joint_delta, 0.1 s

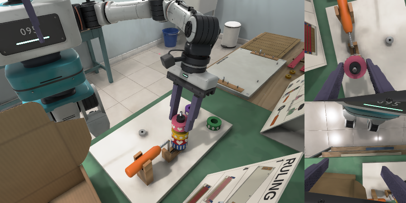R joints 141 22 -93 98 -40 98 -100, 301 -49 380, 0 0 -100, 0 100 0, 128. L joints 100 40 -98 63 108 -86 118, 589 279 147, 3 -20 -98, -99 -10 0, 54. Torso joints 344. Base. Camera 889 10 549, -67 39 -63, 54 84 -5

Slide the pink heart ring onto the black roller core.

R500501500501500500500500 L491502492505500517499490
